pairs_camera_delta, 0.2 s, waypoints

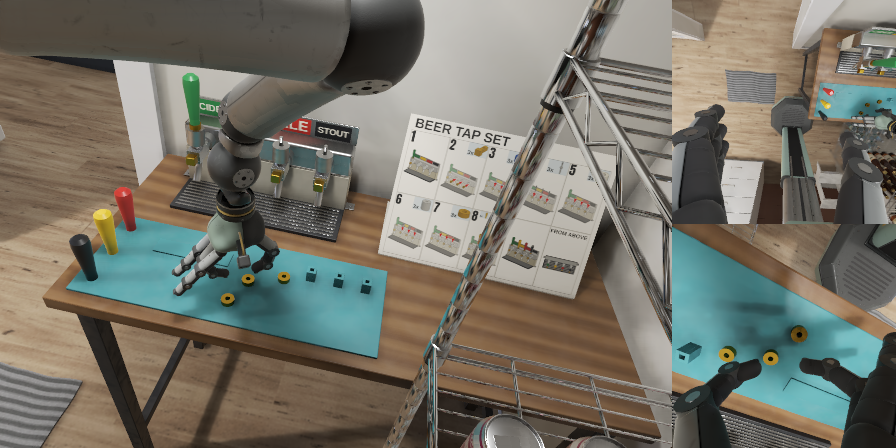R -175 89 801, -12 75 65, -93 15 -34, 39, tips 0 -33 131, 23 103 129, 0 24 130, -23 100 131. L -584 -461 607, -12 74 66, 98 21 -5, 126, tips 0 76 145, 23 -74 147, 0 -74 147, -23 -74 147. Base. Camera 671, 12 -74 -66

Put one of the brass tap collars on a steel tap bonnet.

R: position x=-11 y=+21 z=+1 rotation rx=+0.4 ry=-2.6 rz=-2.3 grip=-1 thumb thumb_x=+0 thumb_y=+2 thumb_z=-2 index index_x=+0 index_y=+0 index_z=+0 middle middle_x=+0 middle_y=+1 middle_z=+0 ring ring_x=+0 ring_y=+2 ring_z=-2 | L: position x=+0 y=+0 z=+0 | base forward=+0 left=+0 turn_left=+0.0
